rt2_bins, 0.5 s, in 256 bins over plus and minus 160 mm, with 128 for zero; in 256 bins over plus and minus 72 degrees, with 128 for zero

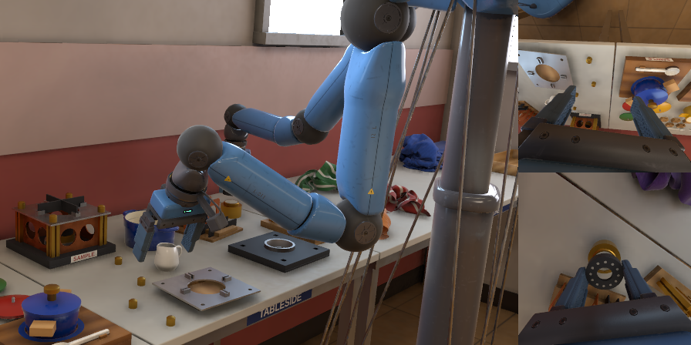R 519 -542 86, 0 1 -100, -96 -28 0, 57. L 405 297 188, 34 -25 -91, 59 81 0, 92. Base. Camera -22 1400 613, 23 -95 -23, -97 -25 7

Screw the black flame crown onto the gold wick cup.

0 129 123 120 129 128 131 128 128 128 128 128 128 128 5 128 128 128
